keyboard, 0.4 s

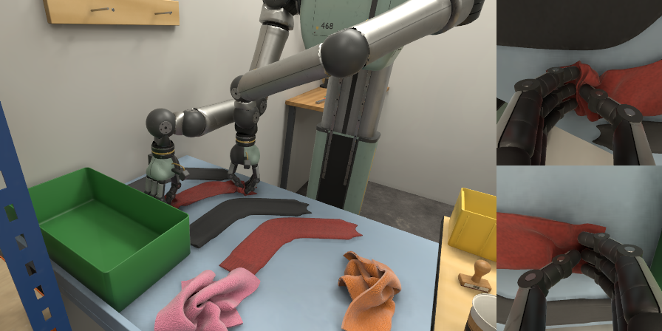R -211 487 736, -2 100 -1, -57 -2 -82, 0, tips 0 -7 144, 23 8 146, 0 10 146, -23 8 146. L 12 487 844, 2 100 -1, -100 2 -1, 2, tips 0 9 144, 23 -9 146, 0 -11 147, -23 -8 146. Base. Camera 506, 2 44 90, 100 -5 0

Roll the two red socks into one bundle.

R> r3 z34 thumb 0 -24 1 index 0 22 1 middle 0 21 1 ring 0 22 1 L> d3 r1 thumb 0 1 1 middle 0 -2 1
